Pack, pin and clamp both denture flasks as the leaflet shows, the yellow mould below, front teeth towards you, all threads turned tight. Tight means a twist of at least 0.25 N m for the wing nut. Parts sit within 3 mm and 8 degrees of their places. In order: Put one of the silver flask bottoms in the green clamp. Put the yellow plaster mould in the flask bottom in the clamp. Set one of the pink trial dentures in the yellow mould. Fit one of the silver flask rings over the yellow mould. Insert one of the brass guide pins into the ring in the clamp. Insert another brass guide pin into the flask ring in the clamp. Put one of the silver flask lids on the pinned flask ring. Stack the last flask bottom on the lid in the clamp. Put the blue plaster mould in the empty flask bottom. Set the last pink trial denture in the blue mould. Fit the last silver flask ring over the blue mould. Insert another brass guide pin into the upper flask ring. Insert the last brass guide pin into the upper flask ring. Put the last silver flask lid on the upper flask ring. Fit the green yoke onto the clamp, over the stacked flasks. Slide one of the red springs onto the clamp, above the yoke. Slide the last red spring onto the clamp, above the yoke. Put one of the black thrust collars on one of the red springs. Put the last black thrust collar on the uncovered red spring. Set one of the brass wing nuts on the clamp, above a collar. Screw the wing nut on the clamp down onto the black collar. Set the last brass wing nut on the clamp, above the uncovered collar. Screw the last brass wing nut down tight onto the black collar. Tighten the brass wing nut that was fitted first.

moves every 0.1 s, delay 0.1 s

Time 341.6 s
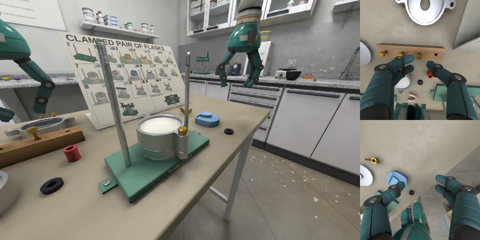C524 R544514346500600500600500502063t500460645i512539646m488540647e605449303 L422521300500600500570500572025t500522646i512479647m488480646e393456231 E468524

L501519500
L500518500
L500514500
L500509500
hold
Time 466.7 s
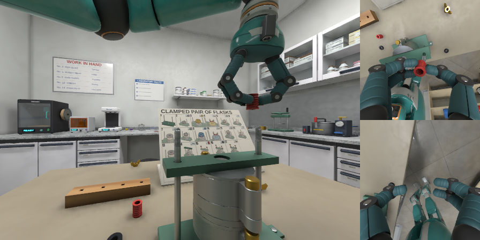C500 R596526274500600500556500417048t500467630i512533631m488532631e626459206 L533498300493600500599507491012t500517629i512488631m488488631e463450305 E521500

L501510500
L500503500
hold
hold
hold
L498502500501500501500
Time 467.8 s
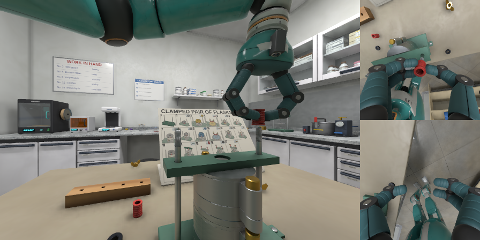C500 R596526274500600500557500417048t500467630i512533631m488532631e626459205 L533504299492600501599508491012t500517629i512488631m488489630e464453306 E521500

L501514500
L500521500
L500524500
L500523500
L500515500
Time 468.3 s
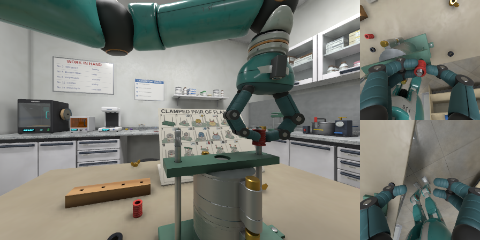C500 R596526274500600500557500417048t500467630i512533631m488532631e626459205 L534514299492600501599509491012t500518630i512489630m488489630e464457307 E521500

L500507500
L500502500
L500501500
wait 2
Lt500498499i500503499m500502499
Lt500500501i500501500m500501500
Lt500502500i500498500m500498500
Lt500503500i500497500m500497500
Lt500504500i500496500m500495500
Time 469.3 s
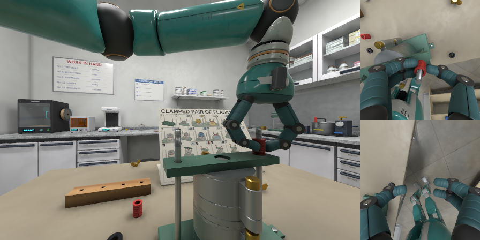C500 R596526274500600500557500417048t500467630i512533631m488532631e626459205 L534517299492600501599508491014t500519630i512488631m488488630e464460308 E521500

Lt500507500i500491500m500490500
Lt500504500
Lt500502500
Lt500499500i500497500
hold
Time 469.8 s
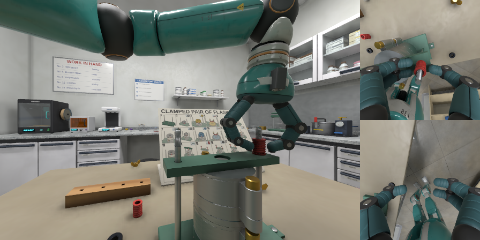C500 R596526274500600500557500418048t500467630i512533631m488532631e626459205 L533518299492600501599508491029t500524630i512478631m488478630e464460308 E521500

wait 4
L500495500t500501500i500498500m500499500
L500489500
L500481500
L499475500t500501500m500499500
L496473500
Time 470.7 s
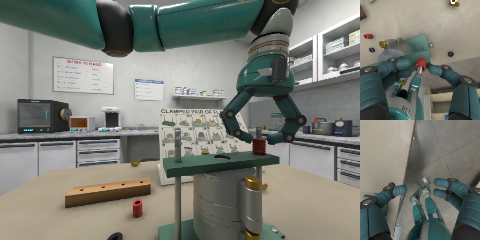C500 R596526274500600500557500417048t500467630i512533631m488532631e626459205 L534513299492600501599508491031t500524630i512476631m488477630e464457307 E521500

L491475502500499500500
L480485505
L468497508500499500500e468496507
L458510510e457502509
L452519511e451508509
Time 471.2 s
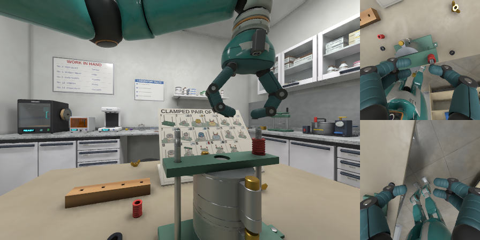C500 R596526274500600500556500417048t500467630i512533631m488532631e626459206 L525503301492600501599508492032t500525630i512476631m488476630e455452308 E521500

L450525511500500499500e448512507
L451528511
L452529510499501500500
L453531510499502500500
L454534510
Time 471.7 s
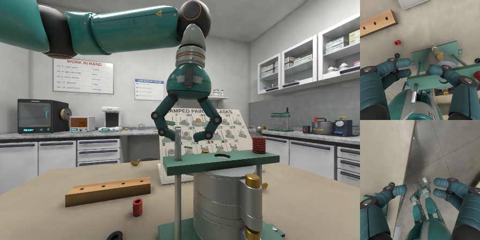C500 R596525274500600500557500418048t500467630i512533631m488532631e626459205 L498516307494600501599507492032t500525630i512476631m488476630e427458311 E521500

L457536509500501500500
L465535508
L474533506e476509492
L485526504e488507496
L493518502
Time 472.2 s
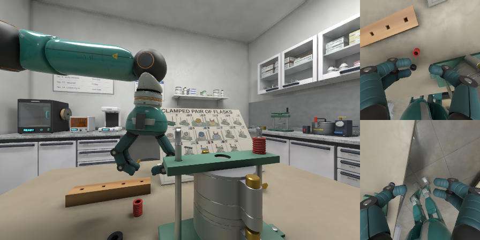C500 R596525274500600500556500417048t500467630i512533631m488532631e626459205 L477535312494600501599506490032t500525630i512476631m488476630e407467306 E521500

L498510500
L500501500
hold
hold
hold
L499511501
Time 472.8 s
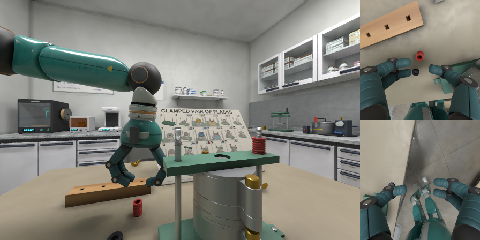C500 R596525274500600500557500417048t500467630i512533631m488532631e626459206 L475540312494600501599506490032t500525630i512476631m488476630e405468306 E521500

L499522500
L498529500
L499529500
L500523500
L500513500
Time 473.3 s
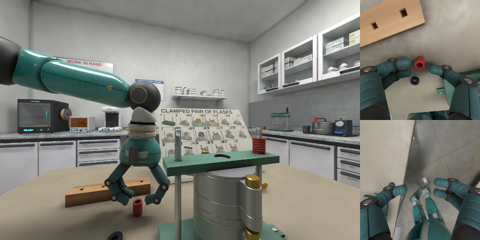C500 R596525274500600500557500418048t500467630i512533631m488532631e626459205 L475551312494600501599506490032t500525630i512476631m488476630e406474307 E521500

L500506500
hold
hold
hold
Lt500491500i500509500m500508500
Lt500487500i500512500m500512500
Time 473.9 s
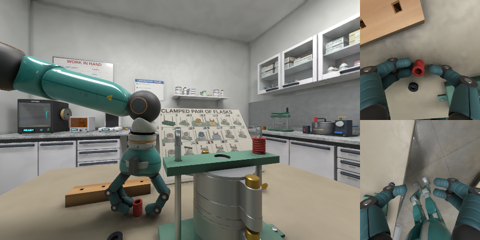C500 R596525274500600500557500417048t500467630i512533631m488532631e626459205 L475555312494600501599506490032t500525630i512476631m488476630e407476307 E521500

Li500512500m500512500
Lt500501499i500500499m500500499
Lt500501498i500500498m500499499
Lt500499497i500501498m500500498
Lt500496497i500504498m500504498
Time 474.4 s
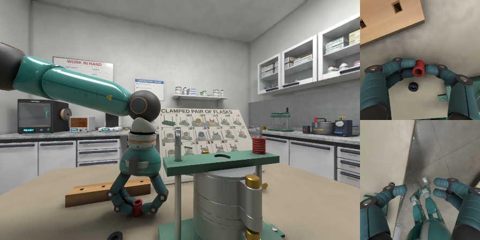C500 R596525274500600500557500417048t500467630i512533631m488532631e626459205 L475555312494600501599506490016t500517629i512484630m488484630e406476307 E521500

Lt500496498m500504499
hold
hold
L500495500t500497499i500503499m500503499
L500489500
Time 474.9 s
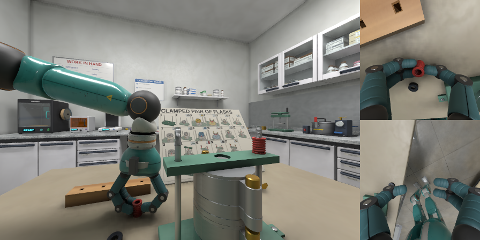C500 R596525274500600500557500418048t500467630i512533631m488532631e626459205 L475555312494600501599506490013t500515628i512486629m488485630e407476307 E521500

L500483499500501500500
L502477497t500496499
L507465494500501500500e503481499
L510456491500502500500e506477499
L515451487500503500500e509475500
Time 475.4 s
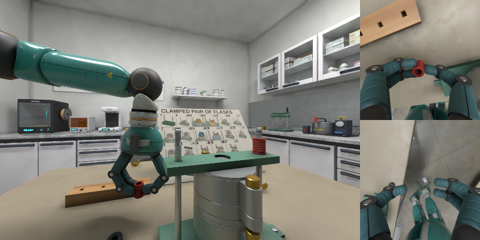C500 R596525274500600500557500417048t500467630i512533631m488532631e626459205 L477541310494600501599506488012t500515629i512486630m488485630e406471307 E521500

L518450483499503500500
L521449482499503500500
L522449481500503500500
L522451479500503501500
L522453478499504501500
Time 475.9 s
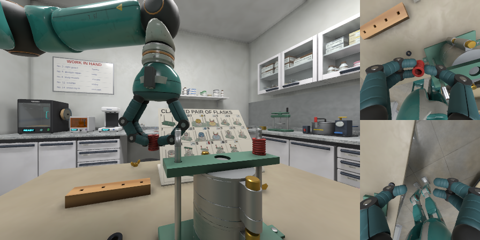C500 R596526274500600500556500417048t500467630i512533631m488532631e626459205 L487513301494600502598506482012t500515629i512486630m488485630e415458307 E521500

L521460479499504500500
L519471480500504500500e522481498
L514486484500504500500
L511499489500503500500
L506509494
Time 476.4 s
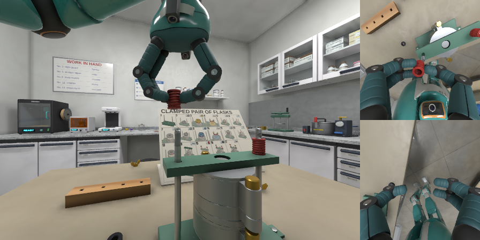C500 R596526274500600500557500417048t500467630i512533631m488532631e626459206 L497498291494600502597507475012t500515629i512486630m488485630e427448307 E521500

L502513498
L500509500
hold
L500501500
hold
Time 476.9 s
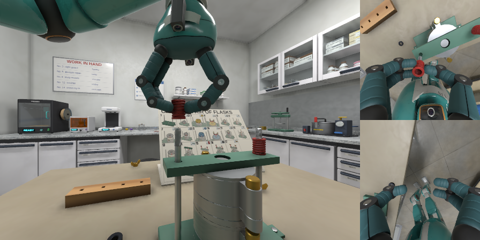C500 R596525274500600500557500418048t500467630i512533631m488532631e626459205 L498502289494600502597506475012t500515629i512486630m488485630e430449308 E521500

Li500504499m500504499
hold
hold
L499504500
L499509500
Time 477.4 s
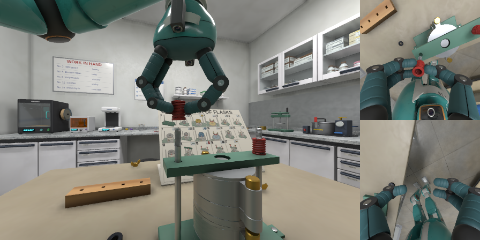C500 R596525274500600500557500417048t500467630i512533631m488532631e626459205 L498502290494600502597506475012t500515629i512486630m488486631e429449308 E521500

L500510500
L500509500
L500514500
L500521500
L500524500
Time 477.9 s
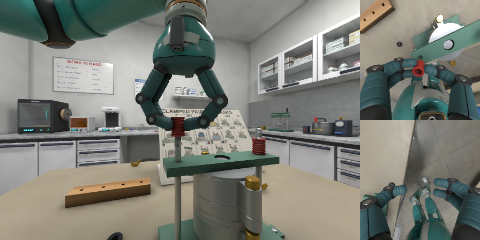C500 R596526274500600500557500417048t500467630i512533631m488532631e626459205 L498509289494600502597506475012t500515629i512486630m488486631e429452309 E521500

L500523500
L500515500
L500507500
hold
L500501500
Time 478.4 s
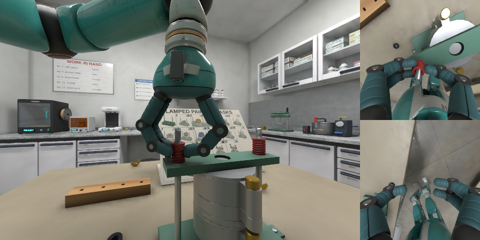C500 R596525274500600500557500418048t500467630i512533631m488532631e626459205 L498517290494600502597506475012t500515629i512486630m488486631e430457310 E521500

L500501500
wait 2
Lt500498499i500502499m500502499
Lt500500501i500501500m500501500
Lt500502500i500498500m500498500
Lt500503500i500497500m500497500
Lt500504500i500495500m500495500
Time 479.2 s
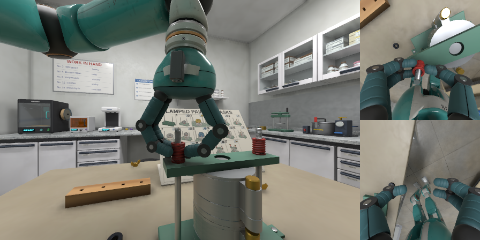C500 R596526274500600500557500417048t500467630i512533631m488532631e626459205 L498517289494600502597506475013t500516629i512486630m488485631e430457310 E521500

Lt500507500i500493500m500493500
hold
L500500500
hold
hold
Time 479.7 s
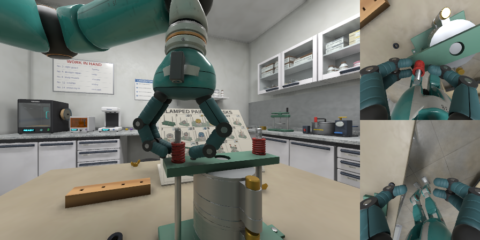C500 R596525274500600500557500418048t500467630i512533631m488532631e626459205 L498517289494600502597506475029t500524629i512478630m488478631e430457310 E521500

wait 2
L500495500t500503500i500497500m500497500
L500488500e499490497
L500478500i500497500
L499471500500502500500
L491472499500508499500
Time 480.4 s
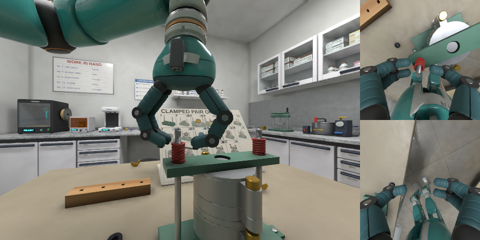C500 R596526274500600500556500417048t500467630i512533631m488532631e626459205 L498512289494600502597506475034t500526629i512475631m488475631e429454309 E521500

L482478499499515499500
L471494499499522499500
L464511501499524499500
L463530506499514499500
L465544510499502499500
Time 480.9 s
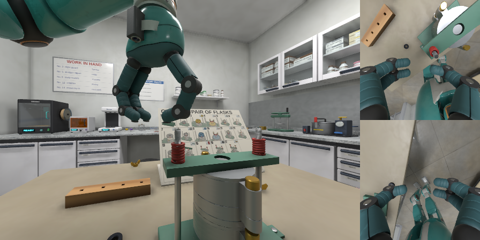C500 R596526274500600500557500417048t500467630i512533631m488532631e626459205 L486506289497600502585504447035t500527629i512475631m488475631e415454306 E521500

L470552512499491498500e462521488
L476555512499484498500
L483552509499482499500
L490546507499483499500
L495535504500488499500
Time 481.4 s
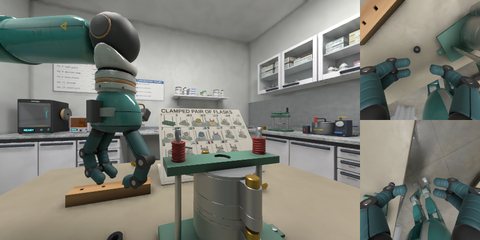C500 R596525274500600500557500418048t500467630i512533631m488532631e626459205 L472532295500600500592500461035t500527629i512474631m488475631e398466301 E521500

L499522502501494500500
L500510501
L500503500
hold
hold
hold
